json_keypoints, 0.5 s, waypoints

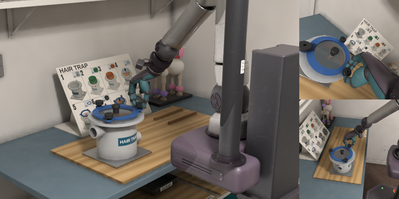R 456 4 197, -1 0 -100, 100 8 -1, 22, tips 16 28 124, 23 66 125, 6 64 125, -10 43 56, -22 42 51. Base. Camera -712 1014 685, 71 -64 -29, -67 -74 0
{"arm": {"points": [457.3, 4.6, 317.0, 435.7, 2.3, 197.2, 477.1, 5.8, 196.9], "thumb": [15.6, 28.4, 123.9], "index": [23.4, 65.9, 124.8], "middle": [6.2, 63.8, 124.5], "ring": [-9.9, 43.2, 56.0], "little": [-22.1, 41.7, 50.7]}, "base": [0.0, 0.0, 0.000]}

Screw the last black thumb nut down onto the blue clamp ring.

{"arm": {"points": [457.0, 5.4, 317.6, 443.3, 7.7, 197.6, 470.2, 2.4, 197.6], "thumb": [19.8, 41.3, 120.2], "index": [22.3, 59.8, 123.7], "middle": [6.2, 60.0, 123.4], "ring": [-10.0, 43.4, 56.0], "little": [-21.5, 41.9, 51.3]}, "base": [-0.3, -0.7, 0.000]}
